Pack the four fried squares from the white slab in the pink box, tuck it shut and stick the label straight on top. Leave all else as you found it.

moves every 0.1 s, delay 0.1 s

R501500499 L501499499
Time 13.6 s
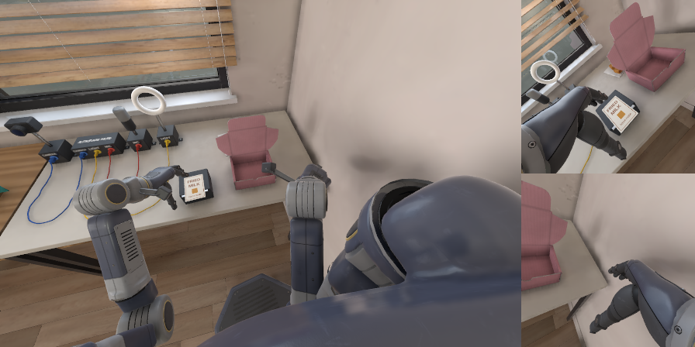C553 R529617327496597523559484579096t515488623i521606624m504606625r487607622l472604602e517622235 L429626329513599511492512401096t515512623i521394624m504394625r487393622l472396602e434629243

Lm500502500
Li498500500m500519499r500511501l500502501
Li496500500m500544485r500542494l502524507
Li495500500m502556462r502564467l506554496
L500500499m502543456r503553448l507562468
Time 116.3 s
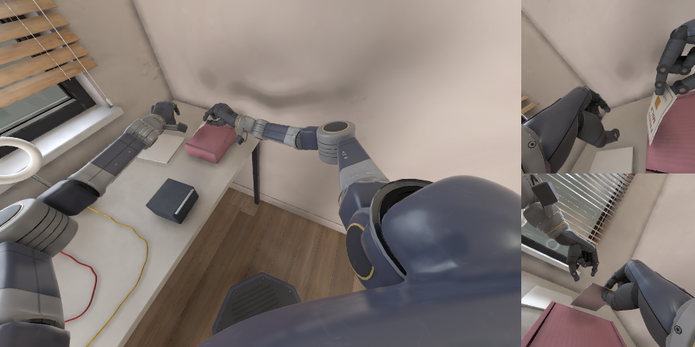C554 R442615404419553524455416531000t516544623i518554625m507545563r490543556l478542551e546579336 L413612403496582557506557418023t515480625i515427625m506456574r490460566l478461560e395577276

R512512494499500498500 L521511499500493501500
R511512494499500498500 L520511499500493500500
R510512495499500498500 L519511499500493500500
R507511495499500498500t503512495 L518511499501494500500
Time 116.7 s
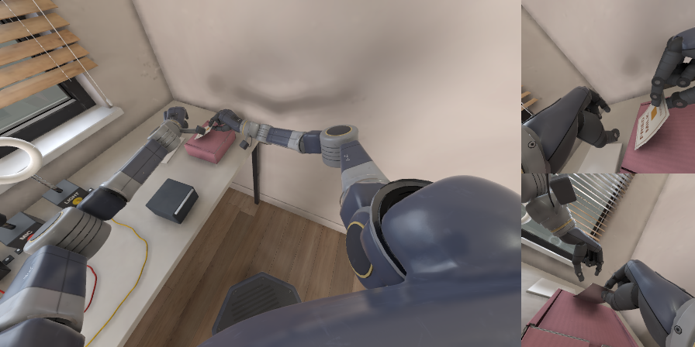C554 R447621402420555524453418532000t516544623i518554625m507545563r490543556l478542551e549582335 L421617403490582556515557419023t515480625i515427625m506456574r490460566l478461560e403589278

R504506497500500498500 L511506499501496500500
L504502499
hold
R500499498
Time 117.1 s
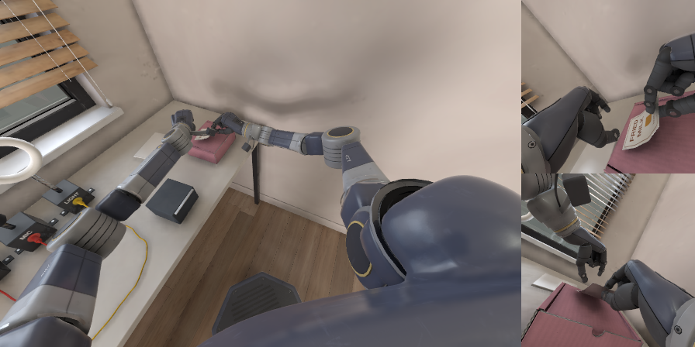C554 R448623402421557523451419532000t516544623i518554625m507545563r490543556l478542551e550582334 L425620404487582556519558420023t515480625i515427625m506456574r490460566l478461560e408592279

hold
hold
hold
hold
R499498498
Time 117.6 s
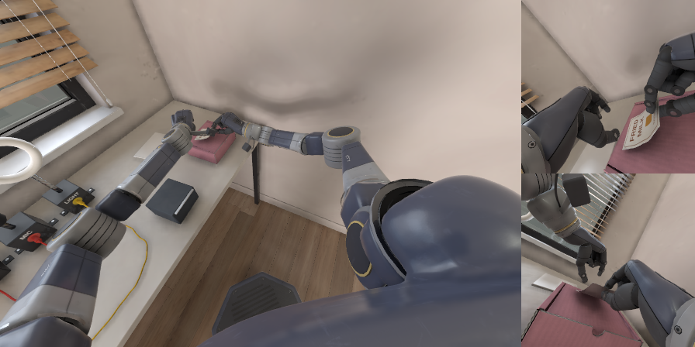C554 R448623402421557523451419532000t516544623i518554625m507545563r490543556l478542551e550582334 L425620404487582556518558420023t515480625i515427625m506456574r490460566l478461560e409592279

L499498499
hold
R500499498 L499499498
hold
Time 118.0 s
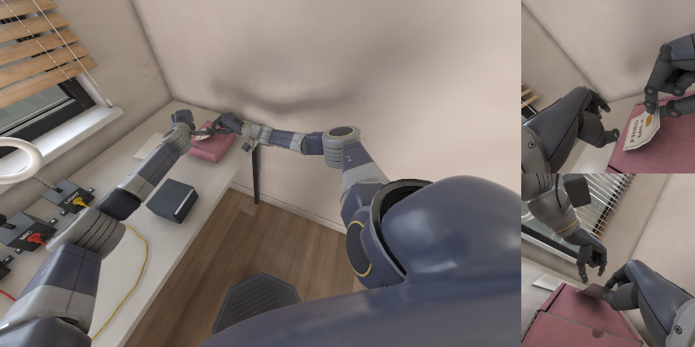C554 R448623401421557523451419532000t516544623i518554625m507545563r490543556l478542551e550582334 L425620404487582556518558420023t515480625i515427625m506456574r490460566l478461560e409592279

hold
R500499499500504500500
R500499500500508500500
R500499500501509500500t504511495
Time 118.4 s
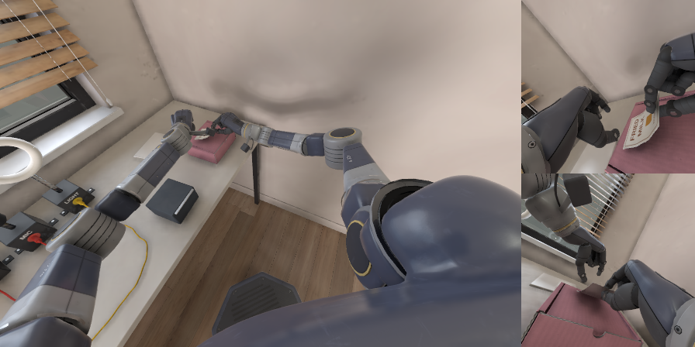C554 R448623402422557526452419534000t516544623i518554625m507545563r490543556l478542551e551583334 L425620404487582556518558420023t515480625i515427625m506456574r490460566l478461560e408592279

R500499500501508500500
R500499500501505500500
hold
R500499499500501500500
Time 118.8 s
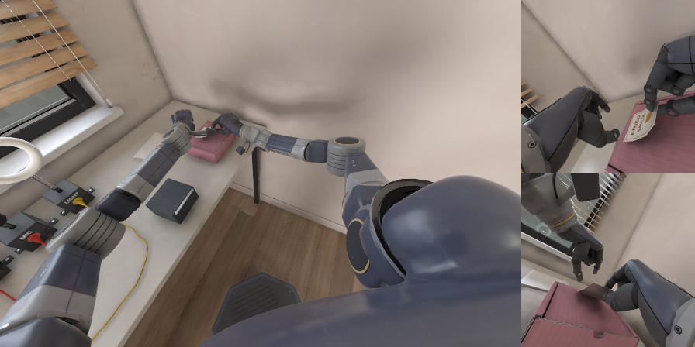C554 R448623403425557534456419537000t517544623i518554625m507545563r490543556l478542551e554588331 L425620404487582556518558420023t515480625i515427625m506456574r490460566l478461560e408592279

hold
R500499498
hold
R500500498 L500499499
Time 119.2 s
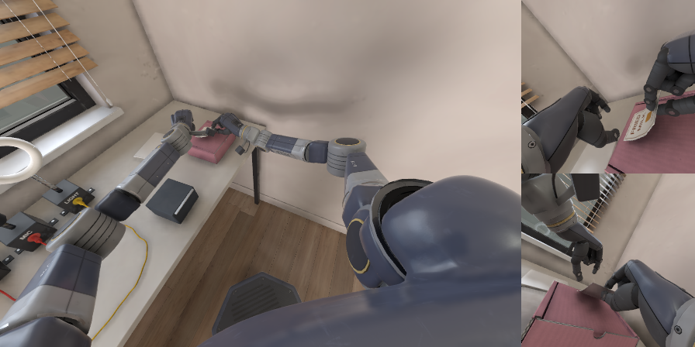C554 R448623403425557535456419538000t517544623i518553625m507545563r490543556l478542551e554588331 L425620404487582556518558420023t515480625i515427625m506456574r490460566l478461560e408592279

R502505497 L501501501
R503511497e495501501 L502502503
R503512498e494501501 L503503504
R502509498e493503500 L504503504
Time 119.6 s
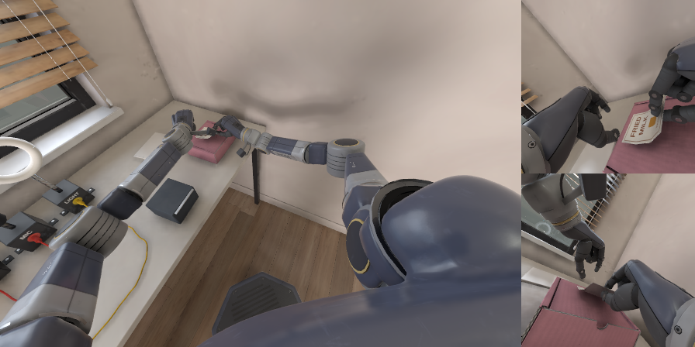C554 R449626402425557535456419538000t517544623i518553625m507545563r490543556l478542551e554589331 L425621405487582556519558420023t515480625i515427625m506456574r490460566l478461560e409592280

R501508498e494504499 L503503504
R500506498 L502502504500500500500
L501501502
hold
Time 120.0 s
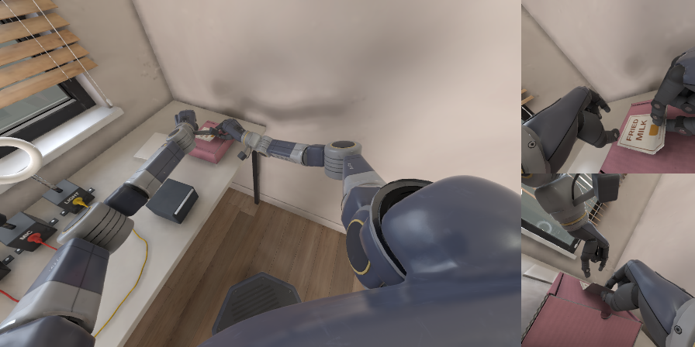C554 R449630402425557535456419538000t517544623i518553625m507545563r490543556l478542551e553590330 L426622407487582556518558420023t515480625i515427625m506456574r490460566l478461560e412591282

hold
L508507505500505500500
L515514511500509500500
L512516507500507500500
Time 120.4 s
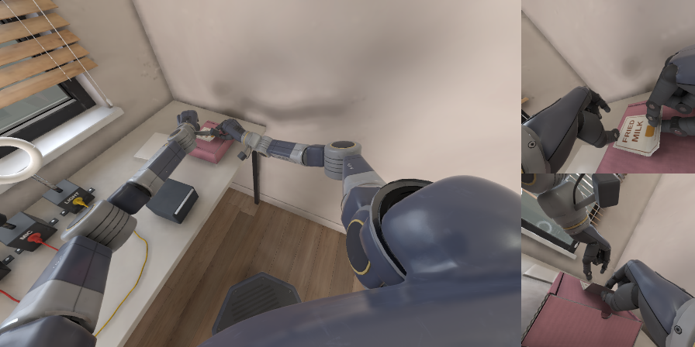C553 R450630402425557535456419538000t517544623i518553625m507545563r490543556l478542551e553591330 L428624409489582556516557420023t515480625i515427625m506456574r490460566l478461560e414591283

L505513500
L501509497
L499506498t501505501
L501498498t502508501
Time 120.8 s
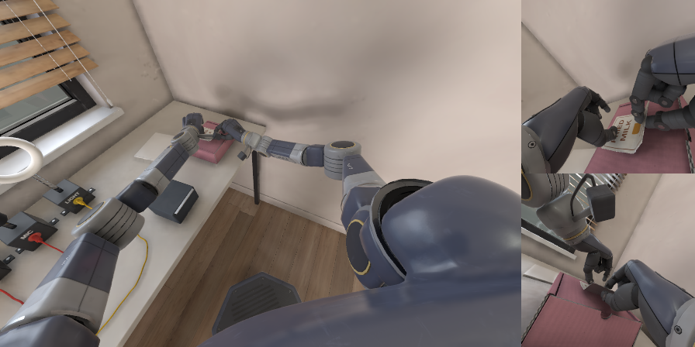C553 R449630403425557535456419538000t517544623i518554625m507545563r490543556l478542551e552591331 L431628411492582557511558419017t514474623i515427625m506456574r490460566l478461560e417591285

L506491494t502509501e494497499
L518491483t501509501e489505492
L526495472t500503500e490514487
L521502477t500499500e497514490
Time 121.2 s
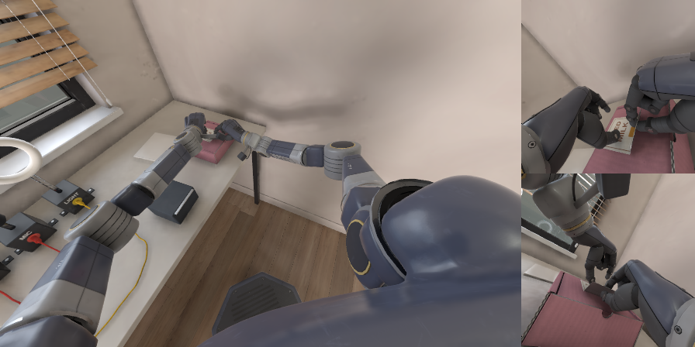C554 R449630402425557535456419538000t517543623i518553625m507545563r490543556l478542551e552591330 L437626406492582557511557419026t516483625i515427625m506456574r490460566l478461560e415592283

L511506489t500497500e503507497
L504511496
R500500500t503509497i501489495 L501512497t500499500
R499499499t501503499i500496499 L500513497
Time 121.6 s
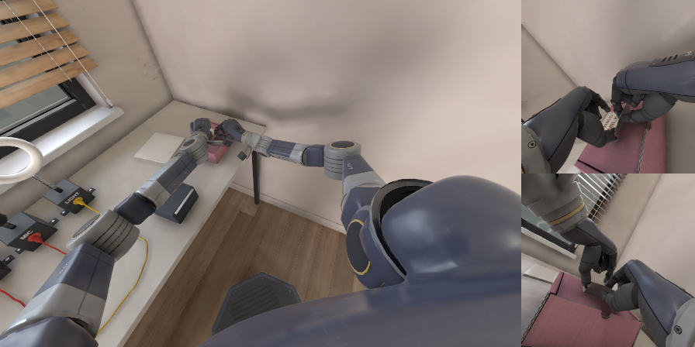C553 R449630402425557535456419538000t517543623i518553625m507545563r490543556l478542551e552591331 L441628402492582557511558419019t515476624i515427625m506456574r490460566l478461560e414596280

R498497499t500499500i500501500 L500512498t501506501
R498496500t500499500i500503500 Lt501510502
R497496501t501498499i500504500 Lt502514503
Rt501499499i500504500 Lt502516503
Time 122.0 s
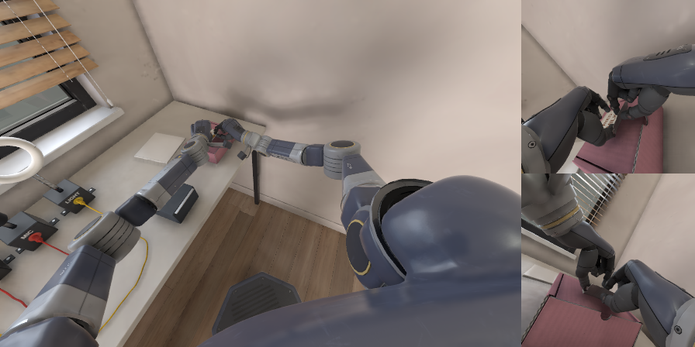C553 R449629403425557535456419538000t516539624i518554625m507545563r490543556l478542551e552590331 L441629402493582557511558419013t514470622i515427625m506456574r490460566l478461560e414597280

R498498501t502501499 Lt502518503
Rt502502499 Lt503520503
R500499500 Lt503522503
R501499499t503504498 Lt503524502
R502499499t503505498 Lt503525502
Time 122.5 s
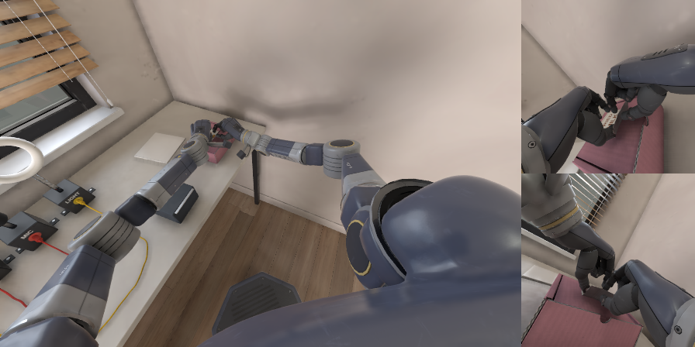C553 R449628403425557535456419538001t516535624i518558625m507545563r490543556l478542551e551590332 L441629402493582557511558419014t514471623i515427625m506456574r490460566l478461560e414597280

R503499498 Lt503527502
R504499498t503506498 Lt503528502
R504499498t503507498 Lt503529502
R504498498 Lt503530501
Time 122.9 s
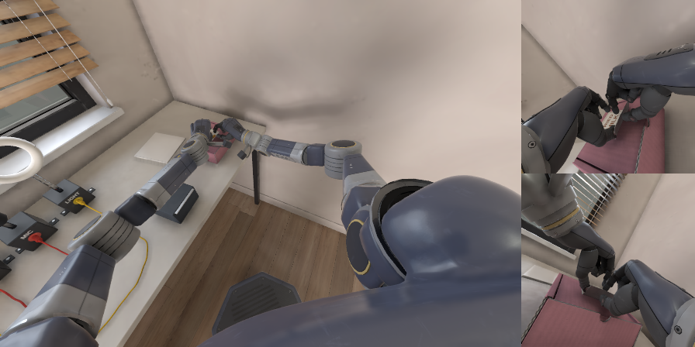C553 R450629403425557535456419538001t516536623i518558625m507545563r490543556l478542551e553590331 L441629402493582557511558419016t515473623i515427625m506456574r490460566l478461560e414597280

R505498498t503507498 Lt503530501
R505498498 L500512498t503531500
R504498498t502507498 Lt502532500
R504498498 Lt502532499
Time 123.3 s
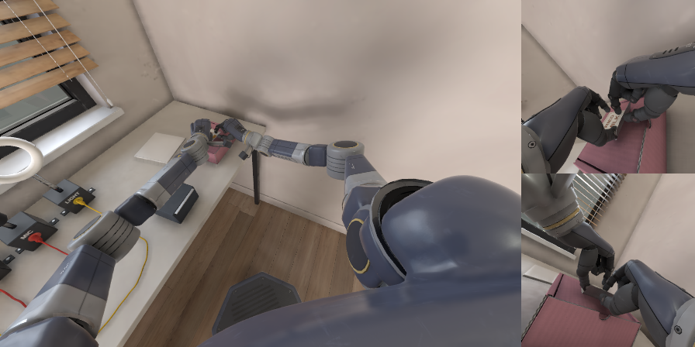C553 R451629402425557535456419538000t518537623i518558625m507545563r490543556l478542551e554590331 L441628402493581558511558419018t516475624i515427625m506456574r490460566l478461560e414597280

R504498498t502508498 Lt501533499
R505498498t501507498 Lt501533499
R505498499t501507498
R504497499 Lt500532499
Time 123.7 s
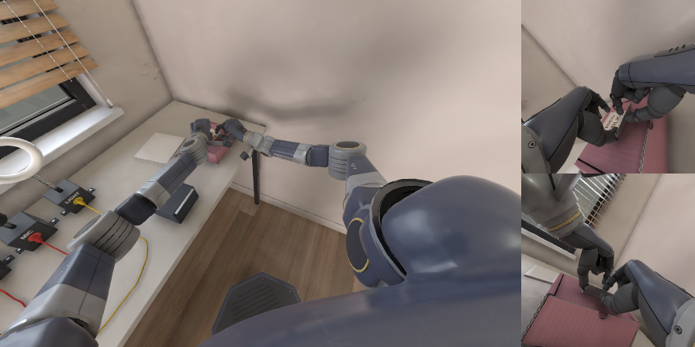C553 R452629401425557535456419538000t518538623i518558625m507545563r490543556l478542551e556590330 L441628402493581558511558419021t517477624i515427625m506456574r490460566l478461560e414597280

R505497499
R505497499 Lt500531499
R505498499t500506497 Lt499529499
R505498499 Lt498527499
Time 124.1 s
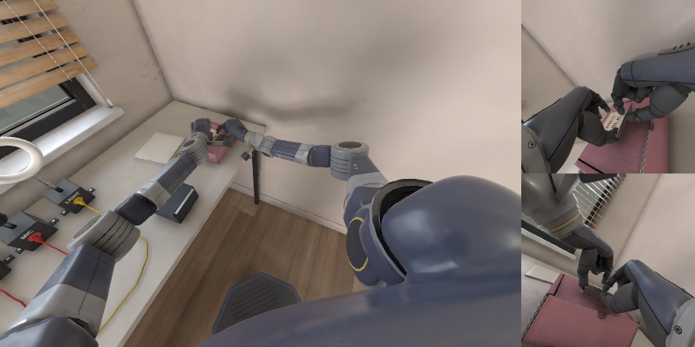C553 R453628401425557535456419538000t518539623i518558625m507545563r490543556l478542551e557590330 L442628402493581558511558419022t518478624i515427625m506456574r490460566l478461560e414597280

R505498499t499505497 Lt498525499
R506498499 Lt498524499
R507498499 Lt498522500
R507497499t499506498 Lt498521500
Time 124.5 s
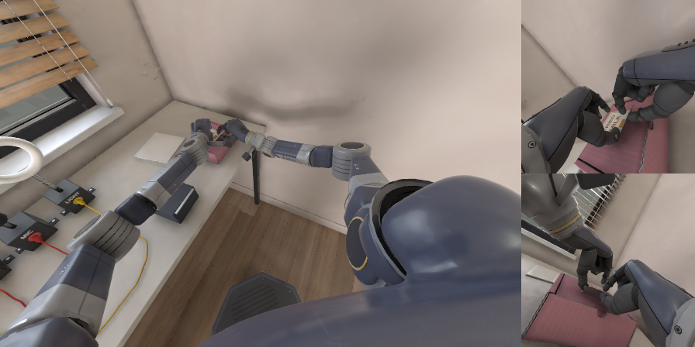C553 R454629400425557535456419538000t518538623i518558625m507545563r490543556l478542551e558591330 L442628402493582557511558419021t517478623i515427625m506456574r490460566l478461560e414597280

R508497498 Lt497519500
R509496498 Lt496518500
R511495497 Lt496517501
R513495497 Lt495516501
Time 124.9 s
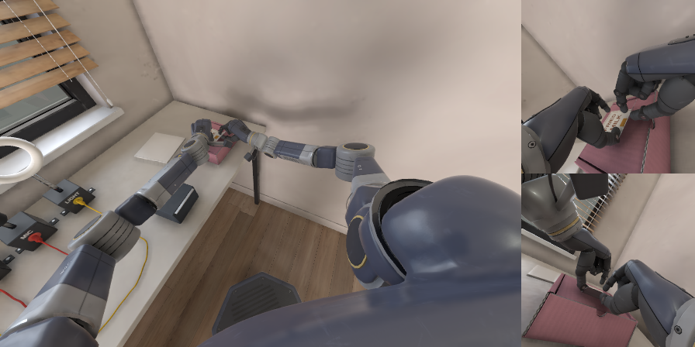C553 R456628400425557535456419538000t517538623i518558625m507545563r490543556l478542551e561590329 L442629402494582557511558419022t519478621i515427625m506456574r490460566l478461560e414597280

R510495498 Lt493514501
Rt500504498 Lt491514501
R500501499t499494502i499502501m500499505r500498503l500500502 Lt491513501
Rt499491503i498502501m500498507r500498507l501498505 Lt491512501
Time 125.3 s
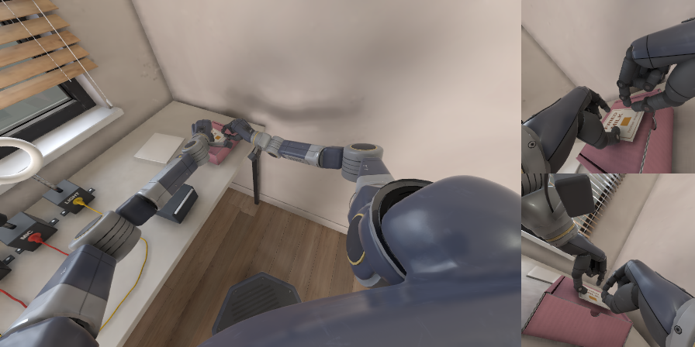C553 R459626399425556535456418538000t517543621i518558625m507545563r490543556l478542551e563590328 L442629402493582557511558419021t519477621i515427625m506456574r490460566l478461560e414597280

Rt499491503i498502501m500499508r500500505l501497505 Lt491511502
Rt499495501i498501500m500500506r500500503l501498505 Lt490511502
Ri499501500m500500505r500500502l500500503 Lt490510502
Rt499499500m500500502l500500502
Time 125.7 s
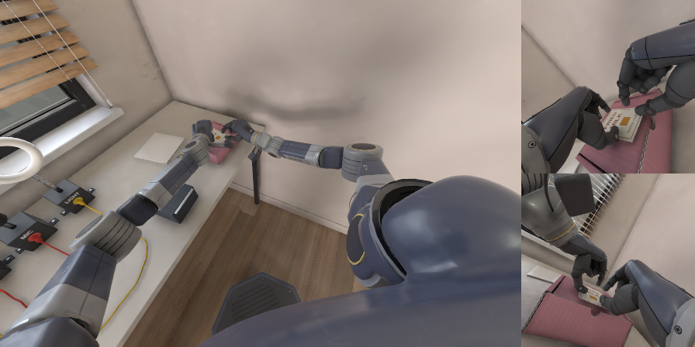C553 R459627399425557535456419538003t516534624i516560626m507543571r490542562l479539556e564590328 L443629402494582557511557419019t518476620i515427625m506456574r490460566l478461560e414597280

R498501501m500500502r500500502l500500502 Lt491512502
R498501501r500500502 Lt491514503
R498501500t500499500 Lt491515503
Rr500500502 Lt491515503
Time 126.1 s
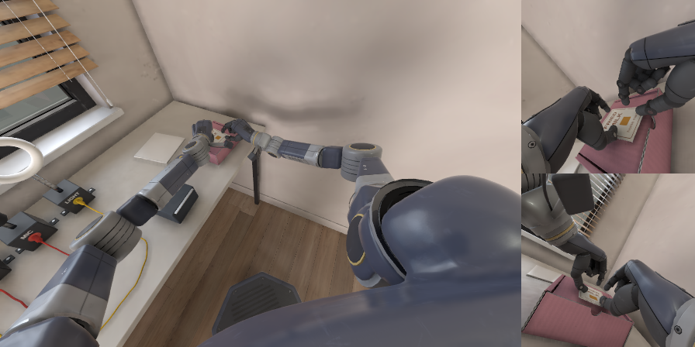C553 R459627399425557535456419538004t515533624i516561626m507543574r490541564l478539559e563590328 L443629402494582557511558419017t516474620i515427625m506456574r490460566l478461560e414597280

Rr500499501 Lt491516503
Rr500499501 Lt491517503
R505495500500499499500t500493500i499507500 L493508499t491518502
R519481501502498499500 L496506498t491519502
R532468504505496498500 L499502497t491520502
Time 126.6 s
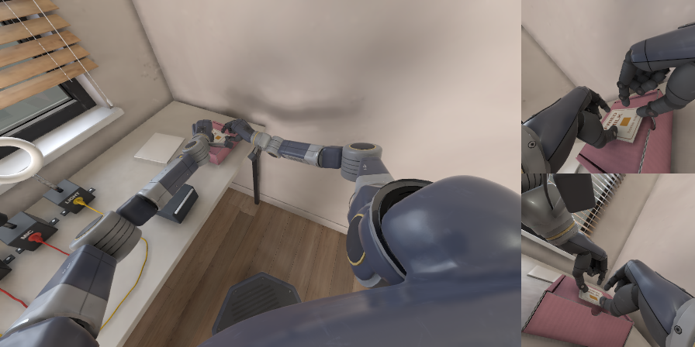C553 R460626399425557534455419538006t515531624i516562626m507544574r490540566l478539559e564589329 L443629402494582557511558419017t515474622i515427625m506456574r490460566l478461560e414597280

R535465507508492496500t500496500i500505500 L500495497t491520502
R528470508508490495500e508458509 L502491499500501501500t494520501
R514484505505494497500e500475507 L511491503500505500500
Re498493502 L518494505500507500500t501509500
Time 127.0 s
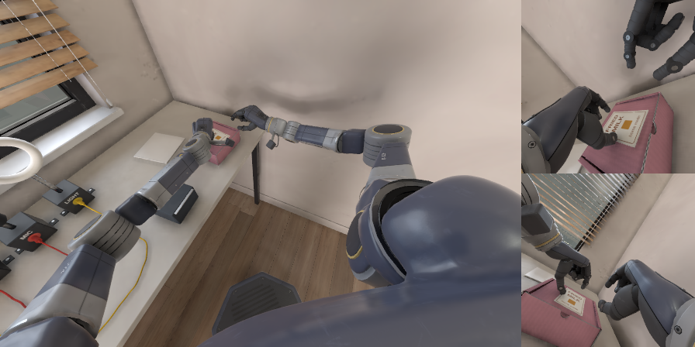C553 R473613402425557533448418525017t515525624i515569626m507544574r490540566l478539559e573574329 L444626401493582557511557419030t508486624i515427625m506456574r490460566l478461560e414596280

L520500503t504501501
R500499498500500500500 L517506501t506494501
L509513498t507488501
R500499499 L503516497t508489500
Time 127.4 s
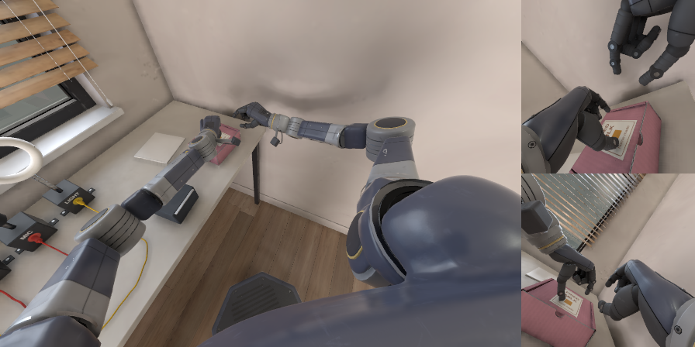C553 R475612402425557532447418523018t515524624i515570626m507544574r490540566l478539559e573572330 L452626403496582557505557418033t508490625i515427625m506456574r490460566l478461560e418595283

Lt508494500
Lt507500500
R499501500 Lt505504501
Lt504507501
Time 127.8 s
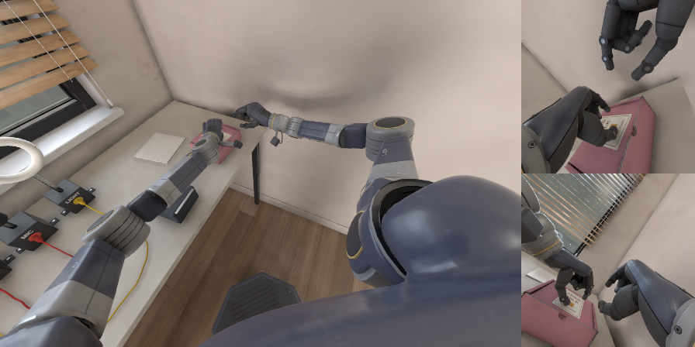C553 R475612403425557532447418523018t515524624i515570626m507544574r490540566l478539559e573572331 L453629403496582557505557418016t515473623i515427625m506456574r490460566l478461560e419596283

Lt503509502
Lt503511502
L500504499t502512502
Lt502514502
R501499499 Lt502515502
Lt502516502
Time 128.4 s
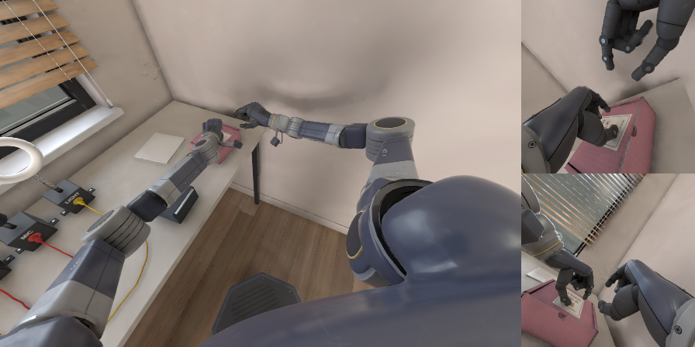C553 R475612402425557532447418523018t515524624i515570626m507544574r490540566l478539559e573572330 L453629403496582557505557418016t516473623i515427625m506456574r490460566l478461560e419596283

Lt501517502
Lt501518502
Lt501519502
L499504497t501520501
L497491492501499500500t501521501
L495474486502498501500t500521501e484499493
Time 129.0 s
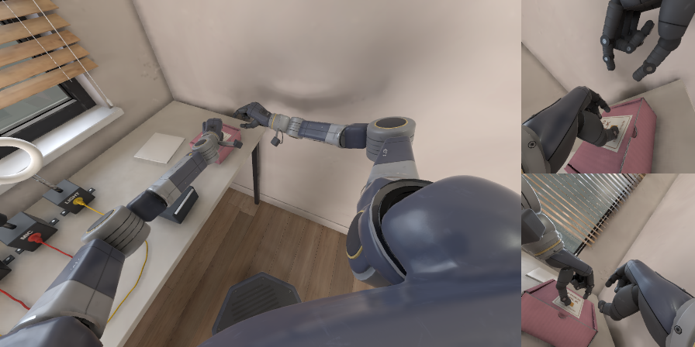C553 R475612402425557532447418523018t515524624i515570626m507544574r490540566l478539559e573572330 L453629403496582558505558418018t516475624i515427625m506456574r490460566l478461560e419596282

L489468475505496501500t499514500e477504485
L485470463508495501500t499493500
L483475458509494501500t499486500
L483476458509494501500t499486500
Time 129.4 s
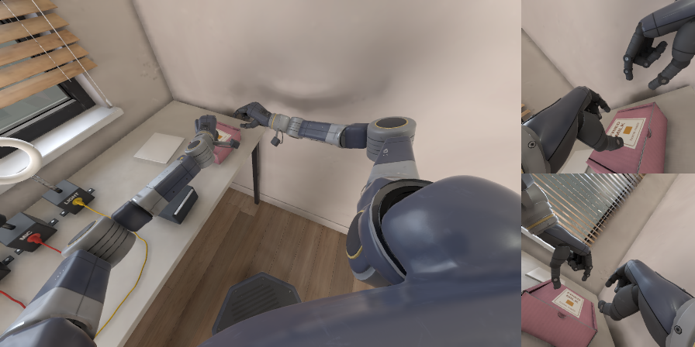C554 R475612402425557532447418523018t515524624i515570626m507544574r490540566l478539559e573572330 L449617393492577563509563423038t516494625i515427625m506456574r490460566l478461560e410600275

L483477459509494501500t499492499e487520469
L483478460508494501500e490518470
L488485472506495501500e495512480
L495494488
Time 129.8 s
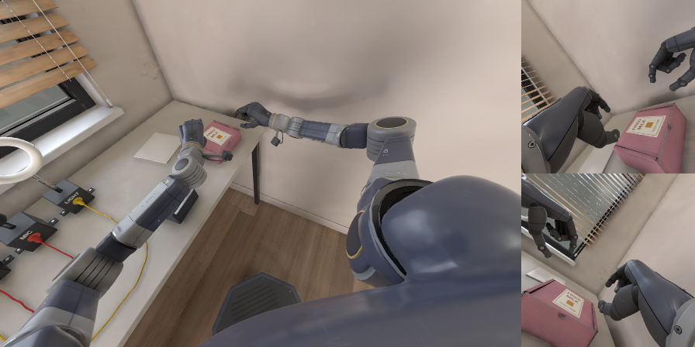C553 R475612402425557532447418523018t515524624i515570626m507544574r490540566l478539559e574572330 L442607376485569571514573433024t515480624i515427625m506456574r490460566l478461560e404609261

L499499497
hold
hold
hold
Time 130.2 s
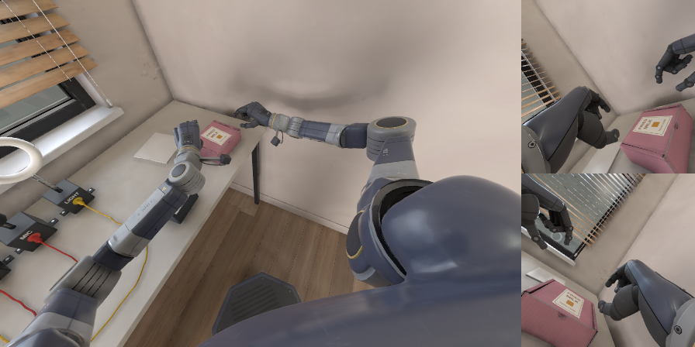C554 R475612402425557532447418523018t515524624i515570626m507544574r490540566l478539559e573572330 L441605373484567573515574435023t515480624i515427625m506456574r490460566l478461560e404610259

L497510513496503500500
L496522529492506499500
L495526536490508498500
L495526536490508498500e498475525
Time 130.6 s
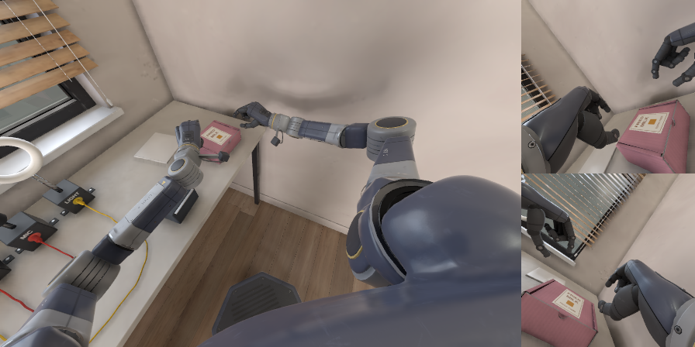C553 R475612402425557532447418523018t515524624i515570626m507544574r490540566l478539559e574572330 L440610380487571569512570430024t515480624i515427625m506456574r490460566l478461560e404607263

L496524533491508499500
L496523528492507499500
L497522517495504499500
L499520507498502499500
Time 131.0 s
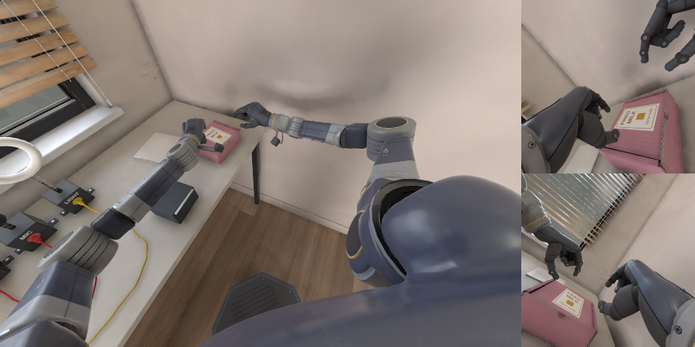C554 R475612402425557532447418523018t515524624i515570626m507544574r490540566l478539559e574572330 L439622394495580559505559420024t515480624i515427625m506456574r490460566l478461560e404597273

L500517501
L499511497
L497508494
L495506492t500505501
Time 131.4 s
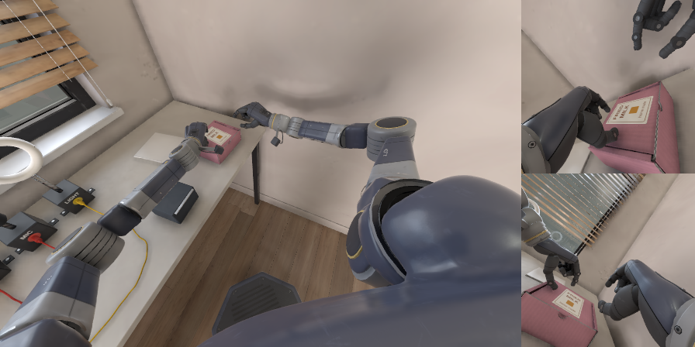C553 R475612402425557532447418523018t515524624i515570626m507544574r490540566l478539559e573572330 L438628396497581558504558419019t515476623i515427625m506456574r490460566l478461560e406599274

L492504489t499508502
L490503485t498511503
R499498498 L488503482t497513503e487502487
L488503481t497515502e487501486
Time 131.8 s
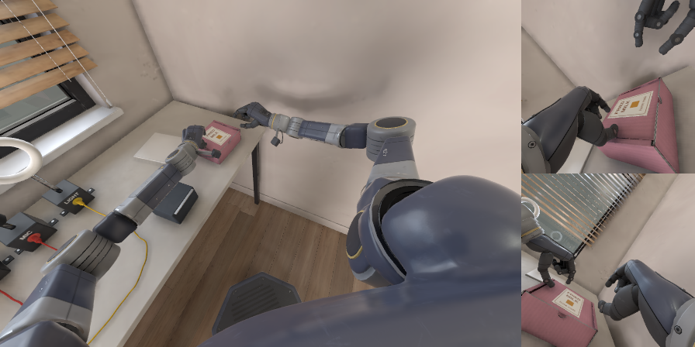C554 R475612402425557532447418523018t515524624i515570626m507544574r490540566l478539559e573572330 L436629392497581558504558419015t517471623i515427625m506456574r490460566l478461560e404601269

L488503482t496517502e489503486
L489504483t496517501e491505486
L490505485t496518501e493505487
L491504486t495519501e494503489
